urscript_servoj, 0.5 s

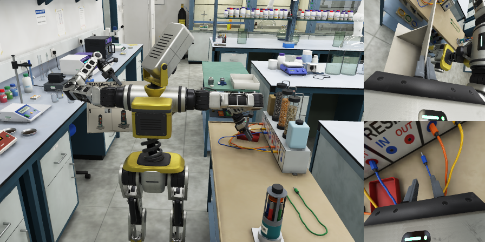R joints 74 71 -103 90 56 -86 -45, 370 -542 73, -16 -56 -82, -96 28 0, 32. L joints 76 58 -49 83 130 -109 151, 415 259 378, -25 -70 -67, -86 -15 48, 3. Torso joints 462. Base. Camera -1347 -176 886, 92 3 -38, 4 -100 2
servoj([1.2902, 1.2435, -1.7928, 1.5717, 0.9849, -1.4934, -0.7857]) # right
rq_move(182) # right
servoj([1.3301, 1.0187, -0.8586, 1.4411, 2.2627, -1.9009, 2.6309]) # left
rq_move(249) # left
set_torso([0.462])
set_base([0.000, 0.000, 0.0000])

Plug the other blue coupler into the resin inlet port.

servoj([1.2628, 1.2727, -1.7998, 1.5726, 0.9708, -1.4419, -0.8070]) # right
rq_move(193) # right
servoj([1.3309, 1.0183, -0.8582, 1.4404, 2.2671, -1.9020, 2.6349]) # left
rq_move(255) # left
set_base([0.000, 0.000, 0.0001])
